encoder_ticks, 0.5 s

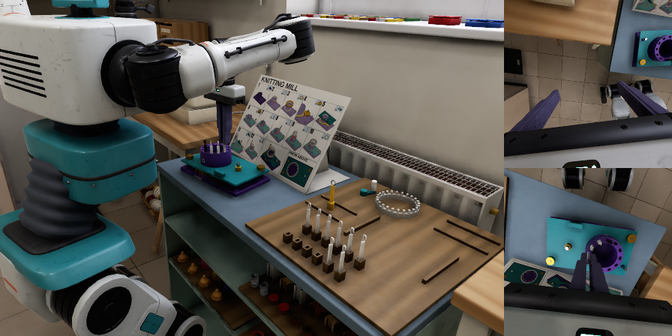R joints 100 17 -103 93 -81 80 -100, 445 -34 848, 0 0 -100, 10 99 0, 7. L joints -22 128 32 108 125 -83 34, 399 324 1007, 0 0 -100, 0 -100 0, 128. Torso joints 286. Base. Camera -358 -750 1236, 73 55 -41, 61 -79 1
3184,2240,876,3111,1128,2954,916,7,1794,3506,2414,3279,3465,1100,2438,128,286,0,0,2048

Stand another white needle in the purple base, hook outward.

3159,2237,859,3109,1102,2930,921,22,1794,3506,2414,3279,3465,1100,2437,128,286,0,0,2048
